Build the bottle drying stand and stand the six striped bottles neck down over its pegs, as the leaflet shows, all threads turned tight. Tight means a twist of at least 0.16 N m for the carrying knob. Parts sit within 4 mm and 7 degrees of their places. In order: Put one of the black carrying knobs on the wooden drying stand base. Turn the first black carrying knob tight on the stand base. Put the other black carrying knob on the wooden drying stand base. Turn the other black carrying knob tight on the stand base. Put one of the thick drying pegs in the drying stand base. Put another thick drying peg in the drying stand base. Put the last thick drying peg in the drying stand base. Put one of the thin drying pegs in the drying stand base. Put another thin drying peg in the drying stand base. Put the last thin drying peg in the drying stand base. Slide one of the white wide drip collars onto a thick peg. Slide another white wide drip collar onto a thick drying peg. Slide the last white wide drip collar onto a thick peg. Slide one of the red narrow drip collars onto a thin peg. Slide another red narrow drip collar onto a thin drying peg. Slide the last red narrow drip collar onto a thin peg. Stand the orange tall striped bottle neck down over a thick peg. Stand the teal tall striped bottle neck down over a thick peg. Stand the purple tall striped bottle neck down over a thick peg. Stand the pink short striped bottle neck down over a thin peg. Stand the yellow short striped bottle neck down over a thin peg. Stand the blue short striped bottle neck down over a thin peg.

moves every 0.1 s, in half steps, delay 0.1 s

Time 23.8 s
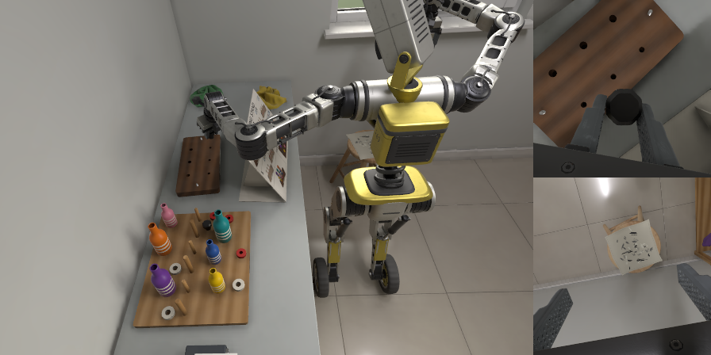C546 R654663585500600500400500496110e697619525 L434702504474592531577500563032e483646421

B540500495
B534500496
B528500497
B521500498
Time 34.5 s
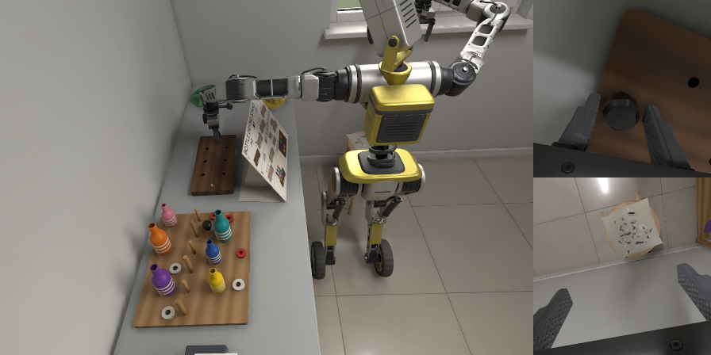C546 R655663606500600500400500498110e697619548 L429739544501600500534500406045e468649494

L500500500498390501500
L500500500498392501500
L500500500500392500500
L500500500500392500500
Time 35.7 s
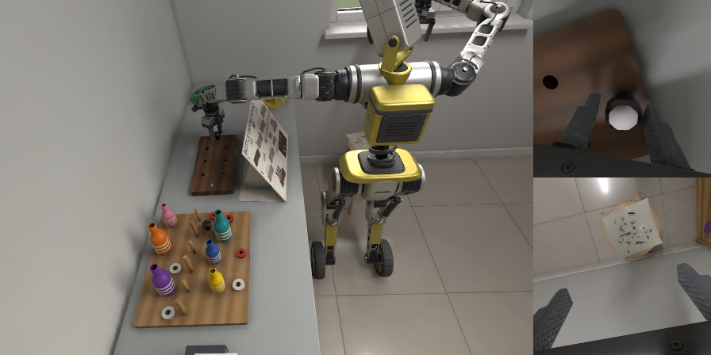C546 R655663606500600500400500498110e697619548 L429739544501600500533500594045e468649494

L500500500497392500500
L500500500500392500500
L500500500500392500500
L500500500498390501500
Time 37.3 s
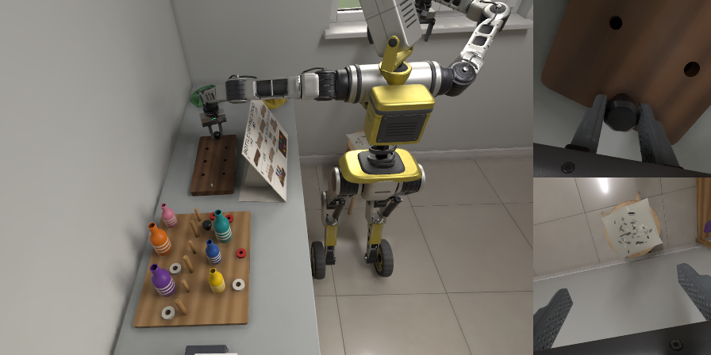C546 R655663605500600500400500498110e697619548 L429739544501600500405501469032e468649495

hold
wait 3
L500500500501546502500
L500500500501592502500
L500500500500608500500
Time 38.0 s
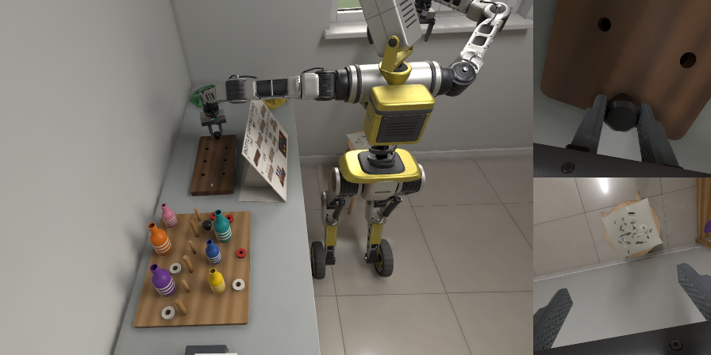C546 R655663606500600500400500498110e697619548 L429739544501600500400501502032e468649494

L500500500501608502500
L500500500503608500500
L500500500502608499500
L502500499502608499500
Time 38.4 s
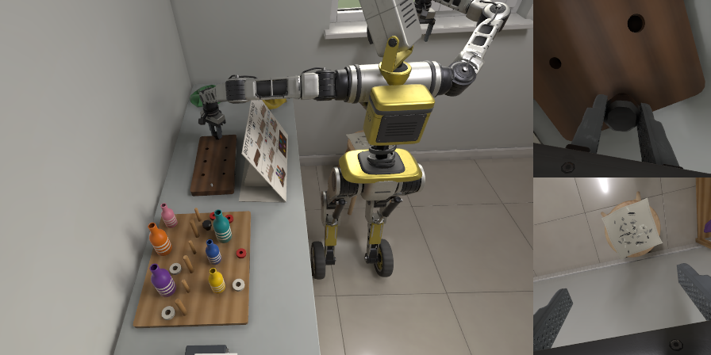C546 R655663606500600500400500498110e697619548 L429739544501600499432501574032e468649495

L502500499503608500500
L502500499502610499500
L502500499502610499500
L502500499502608499500
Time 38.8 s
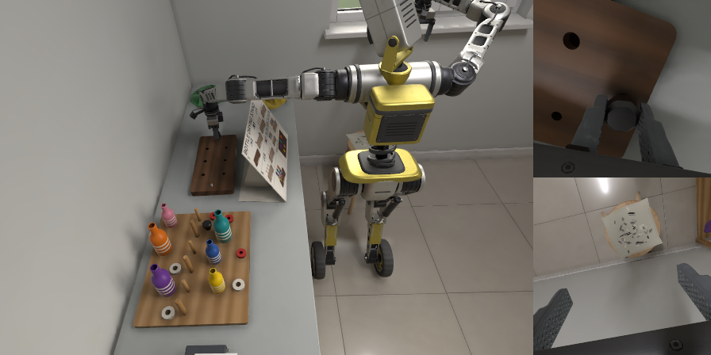C546 R655663606500600500400500498110e697619548 L429739544500600499508501600032e468649495

L502500499502608499500
L502500499502608499500
L502500499503608497500
L500500497503610497500
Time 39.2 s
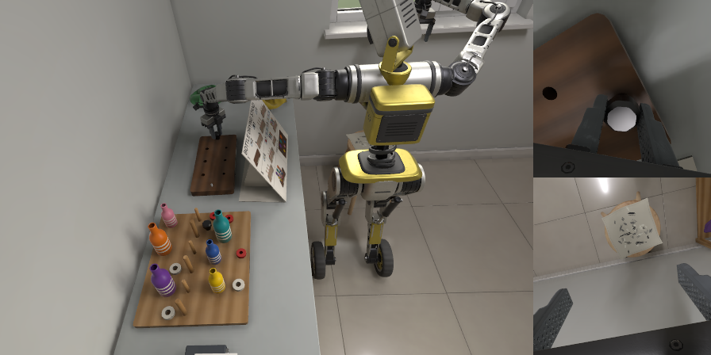C546 R655663606500600500400500498110e697619548 L429739544500600499578500563032e468649495

L500498497502610499500
L500498497502608499500
L500498497500608497500
L500498497500608497500
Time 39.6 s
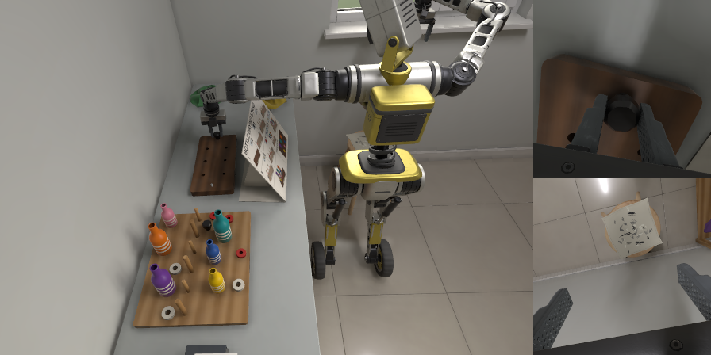C546 R655663606500600500400500498110e697619548 L429739544500600500599500486032e468649494

L499498496500608497500
L499498496500608497500
L499498496500608497500
L499498496502608499500
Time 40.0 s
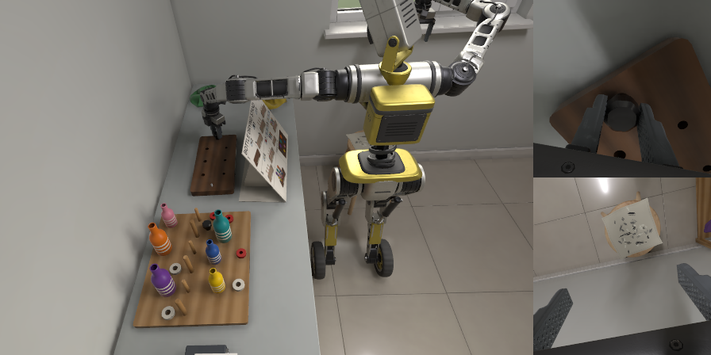C546 R655663606500600500400500498110e697619548 L430739544500600500566500425032e468649494

L497498497500608500500
L497498497500608500500
L499498498500608500500
L499498498500608500500
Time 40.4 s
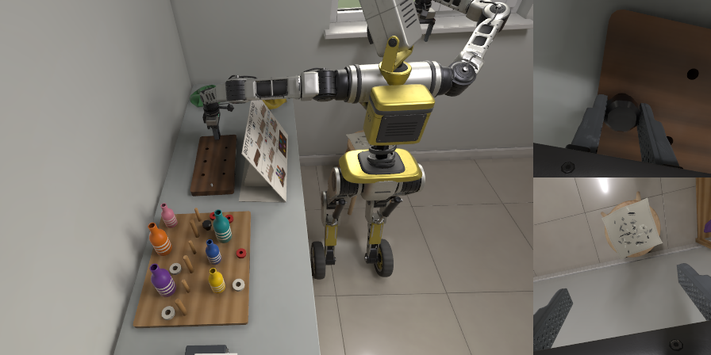C546 R655663606500600500400500498110e697619548 L430739544501600500480500402032e468649494

L499498498502602499514
L499498498502564499500
L499498498500522500500
L500500500500504500500
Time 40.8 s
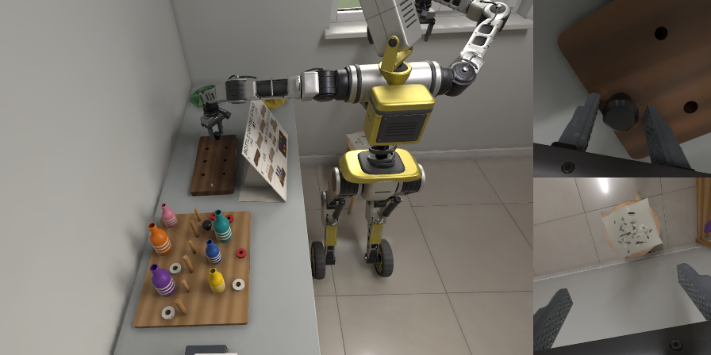C546 R655663605500600500400500498110e697619548 L429739543501600500436500423046e468649494

L501500502500492500500
L501500502500454500500
L500500500500414500500
L500500500500394500500
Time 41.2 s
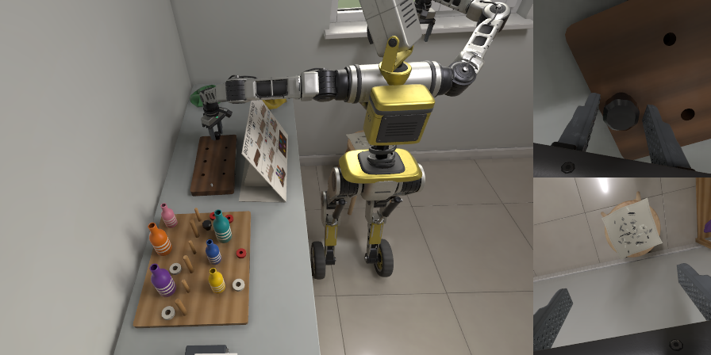C546 R655663605500600500400500498110e697619548 L429739544501600500456500410046e468649494

L500500500500392500500
L500500500499392498500
L500500500499392498500
L500500500498392501500
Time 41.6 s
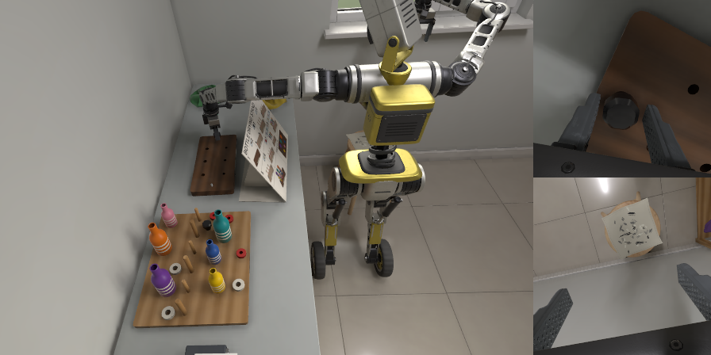C546 R655663606500600500400500498110e697619548 L429739544501600500544499410046e468649494

L500500500498392501500
L500500500500390500500
L500500500500390500500
L500500500498392501500
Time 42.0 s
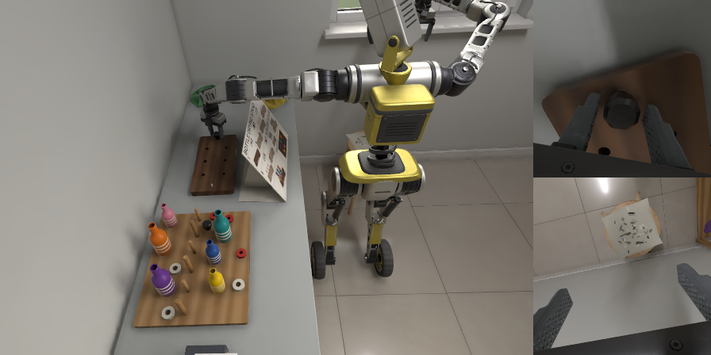C546 R655663606500600500400500498110e697619548 L429739544501600500592499461046e468649494

L500500500497392500500
L501500502499392498500
L500500500500392500500
L500500500498392501500
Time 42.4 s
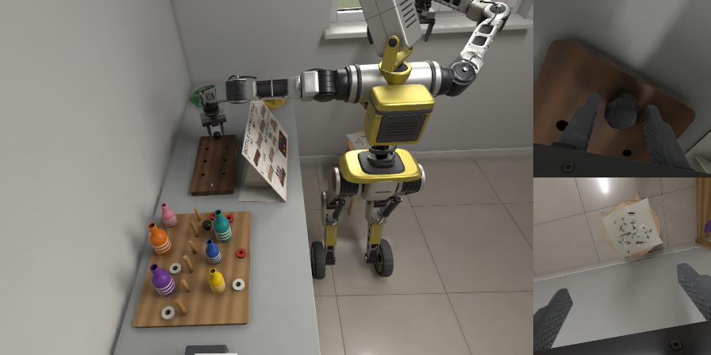C546 R655663606500600500400500498110e697619548 L429739544501600500591499540046e468649494

L500500500498392501500
L500500500500392500500
L500500500500390500500
L500500500498390501500
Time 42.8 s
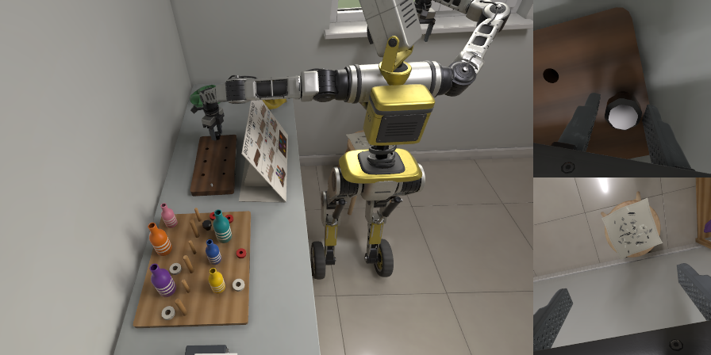C546 R655663606500600500400500498110e697619548 L429739544501600500533500594046e468649494

L500500500497392500500
L500500500499392498500
L500500500500392500500
L500500500498392501500
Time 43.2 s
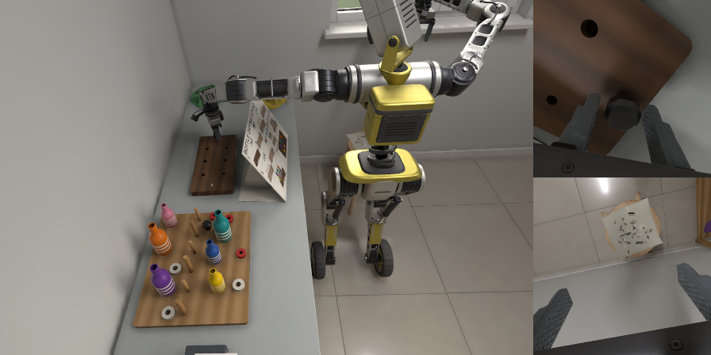C546 R655663606500600500400500498110e697619548 L429739544501600500445501584046e468649494

L500500500498392501500
L500500500500392500500
L500500500500390500500
L500500500499390498500
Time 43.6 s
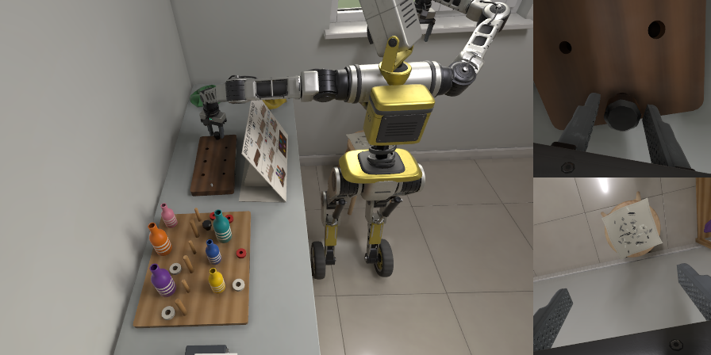C546 R655663605500600500400500498110e697619548 L429739544501600500401501517046e468649494

L500500500499400498500
L500500500500438500500
L500500500500478500500
L500500500500496500500
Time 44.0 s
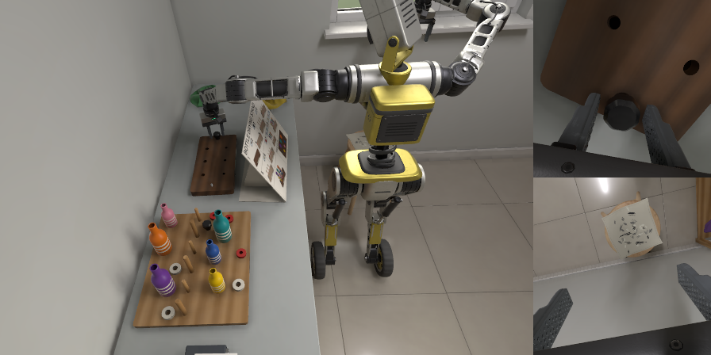C546 R655663605500600500400500498110e697619548 L429739544501600500405501469046e468649494

L500500500500500500460
L500500500500500500460
L500500500500500500467
hold
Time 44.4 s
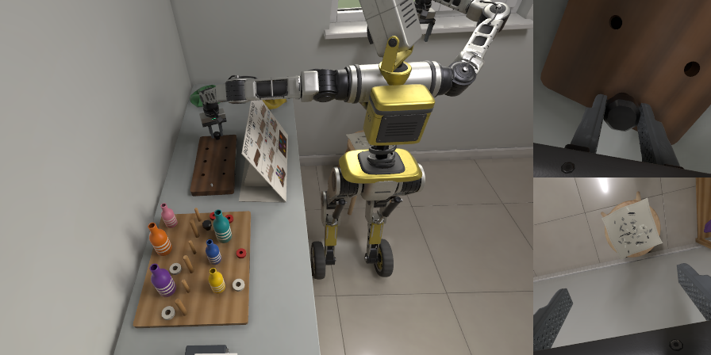C546 R655663606500600500400500498110e697619548 L429739544501600500405501469032e468649494

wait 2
L500500500500546500500
L500500500500592500500
L500500500500608500500
L500500500500608500500
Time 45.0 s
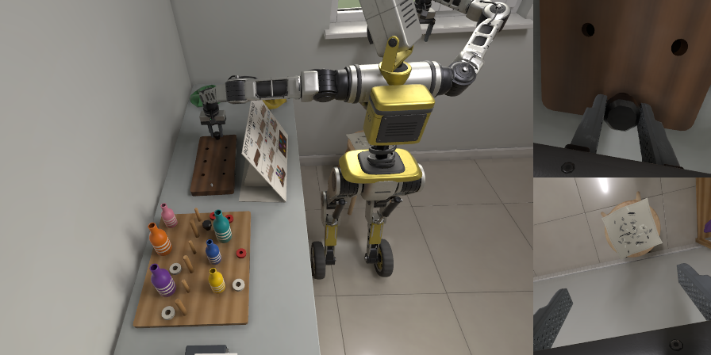C546 R655663606500600500400500498110e697619548 L429739544501600500402501522032e468649494

L500500500503608500500
L500500500503608500500
L500500500502608499500
L502500499502610499500
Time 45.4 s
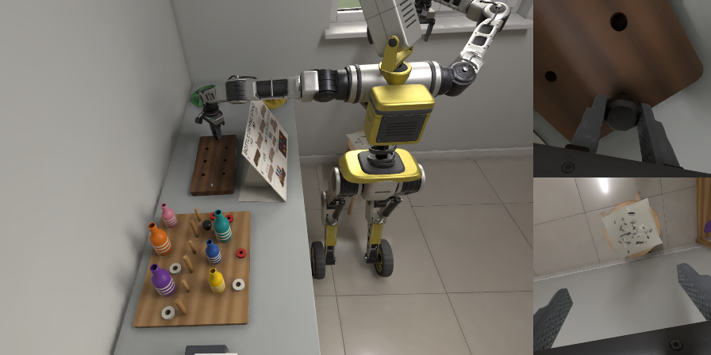C546 R655663606500600500400500498110e697619548 L429739544501600499449501586032e468649494

L502500499503610500500
L502500499503608500500
L502498499503608500500
L502498499502610499500
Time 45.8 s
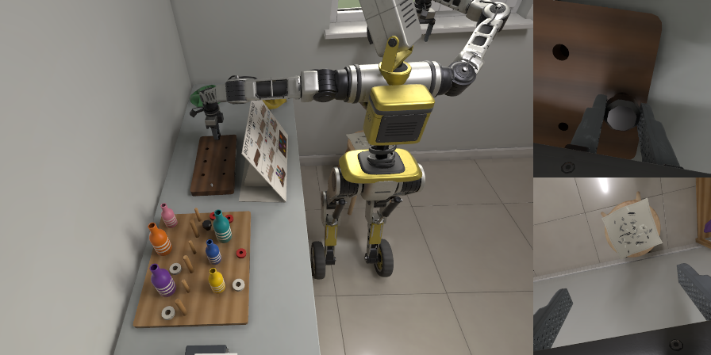C546 R655663606500600500400500498110e697619548 L429739544501600499528501596032e468649494

L499498498502610499500
L499498498502608499500
L499498498502608499500
L499498498503608497500
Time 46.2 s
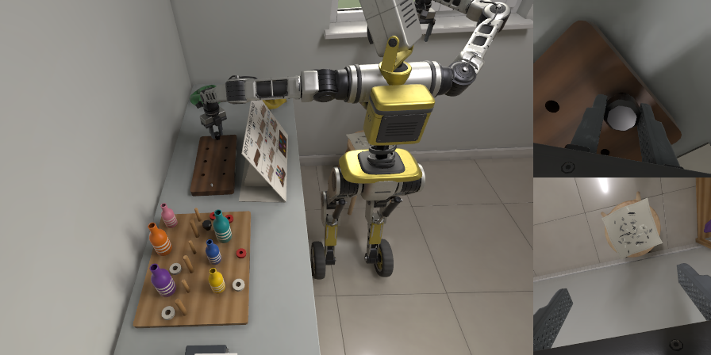C546 R655663606500600500400500498110e697619548 L429739544500600499584500554032e468649494

L499498498503608497500
L499498498502608499500
L497498497502608499500
L497498497502608499500
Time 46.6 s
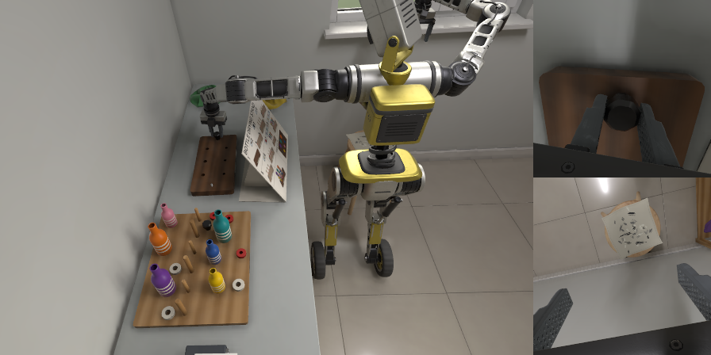C546 R655663606500600500400500498110e697619548 L430739544500600500597500476032e468649494

L497498497500610500500
L497498497500610500500
L497498497500608500500
L496498498500608500500
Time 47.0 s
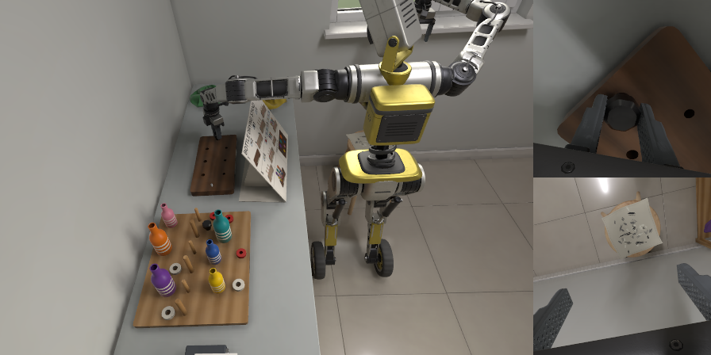C546 R655663606500600500400500498110e697619548 L430739544501600500540500408032e468649494

L497498500500608500500
L497498500502608499500
L497498500502608499500
L497498500502602499514
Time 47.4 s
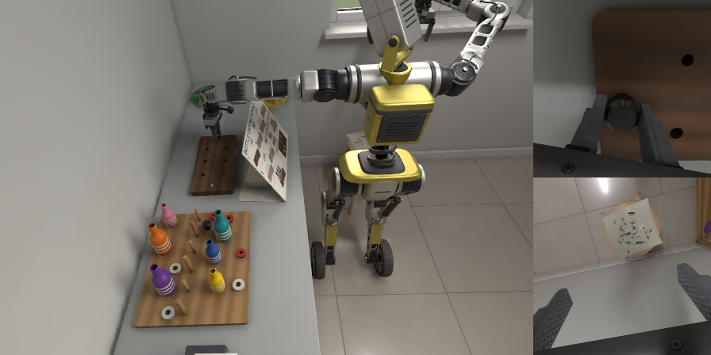C546 R655663606500600500400500498110e697619548 L430739544501600499470500405032e468649494

L497498500503564500500
hold
L502500499500504500500
L500500500500492500500
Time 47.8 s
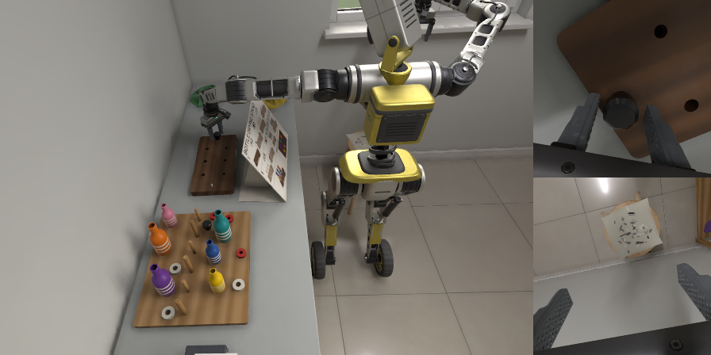C546 R655663605500600500400500498110e697619548 L429739544501600500436500423046e468649494

L500500500500454500500
L500500500499414498500
L501500502499396498500
L501500502498392501500
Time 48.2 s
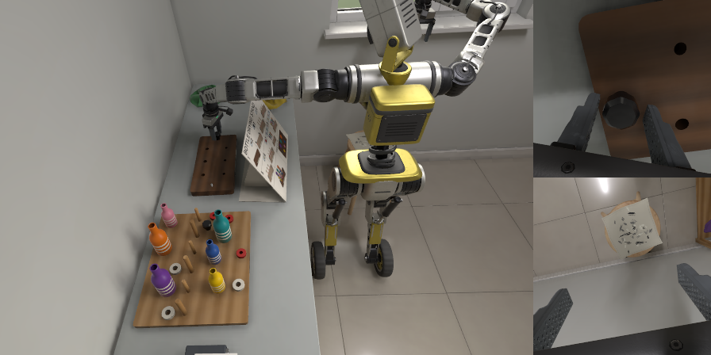C546 R655663605500600500400500498110e697619548 L429739544501600500474500403046e468649494

L500500500498390501500
L499500498500390500500
L500500500500392500500
L500500500500392500500
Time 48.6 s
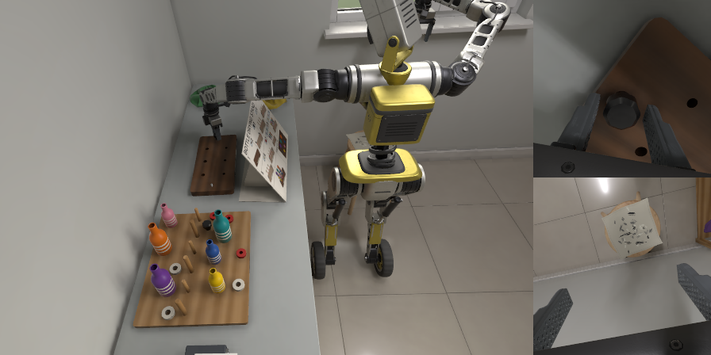C546 R655663605500600500400500498110e697619548 L429739543501600500553499415046e468649494

L500500500500392500500
L500498500498392501500
L500498500497392500500
L500500500499392498500
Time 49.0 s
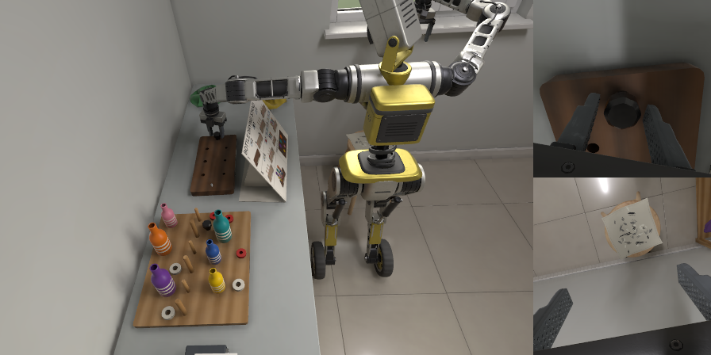C546 R655663605500600500400500498110e697619548 L429738544501600500600499490046e468649494

L500502500500392500500
L500502500498390501500
L500500500498390501500
L500500500500392500500
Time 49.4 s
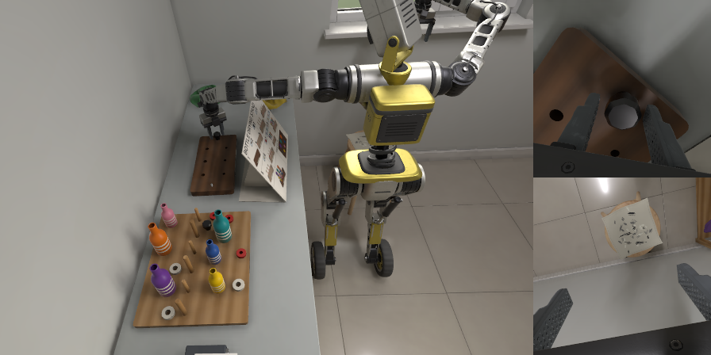C546 R655663606500600500400500498110e697619548 L429739544501600500575500566046e468649494

L500500500500392500500
L500500500500392500500
L500500500497392500500
L500498500497392500500
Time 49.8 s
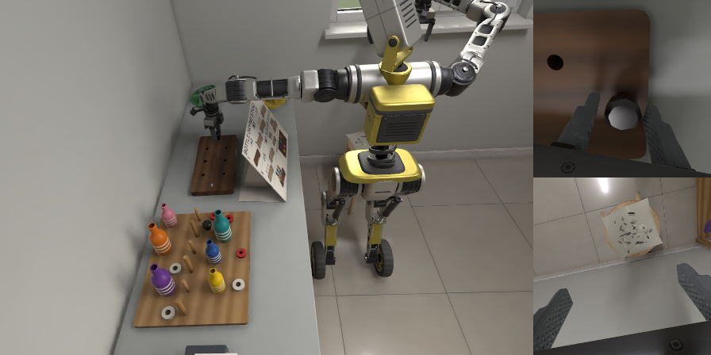C546 R655663605500600500400500498110e697619548 L429739543501600500503500600046e468649494

L501500502500392500500
L500500500500390500500
L500500500498390501500
L500500500497392500500
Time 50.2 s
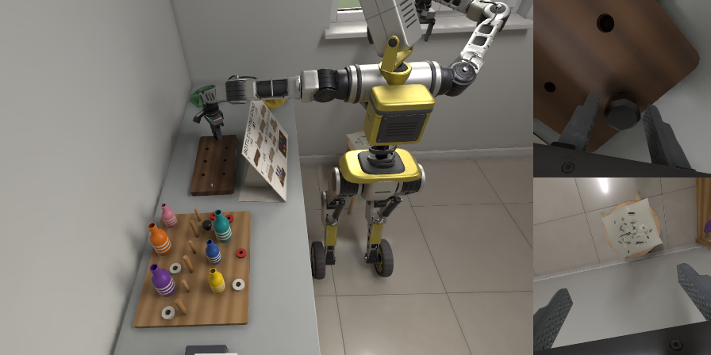C546 R655663605500600500400500498110e697619548 L429739544501600500429500570046e468649494

L500500500499392498500
L500500500500392500500
L500500500498392501500
L500500500498398501500
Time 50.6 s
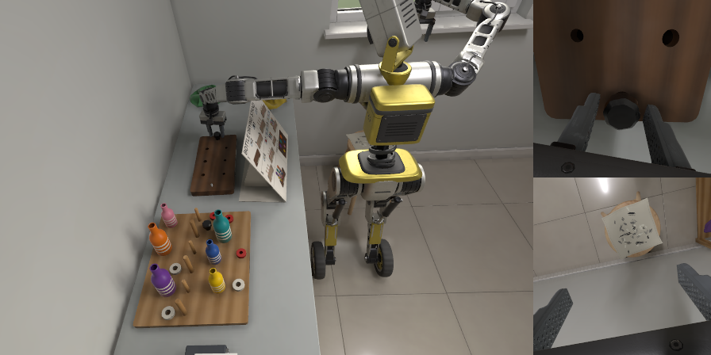C546 R655663605500600500400500498110e697619548 L429739544501600500400501507046e468649494

L500500500500436500500
hold
hold
L500500500500500500460
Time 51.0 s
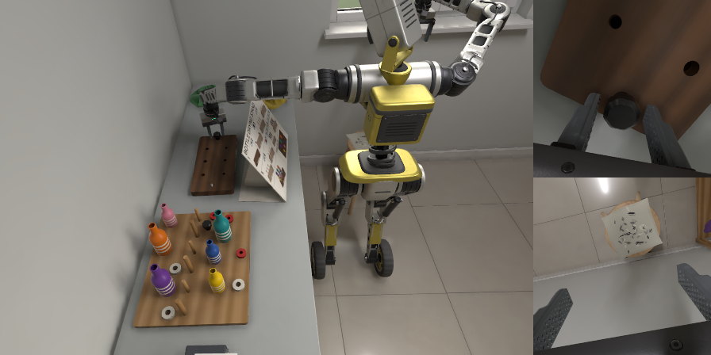C546 R655663605500600500400500498110e697619548 L429739544501600500405501469046e468649494

L500500500500500500460
L500500500500500500460
L500500500500500500490
L500500500500500500490
L500500500500500500490
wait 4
L500500500500546500500
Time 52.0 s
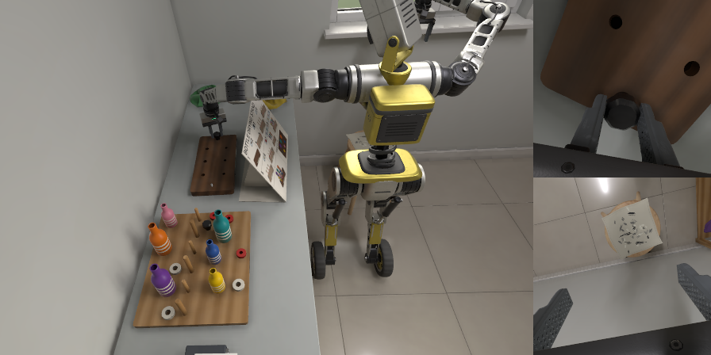C546 R655663606500600500400500498110e697619548 L429739544501600500405501469032e468649494

L500500500500592500500
L500500500502608499500
L500500500502608499500
L500500500502608499500
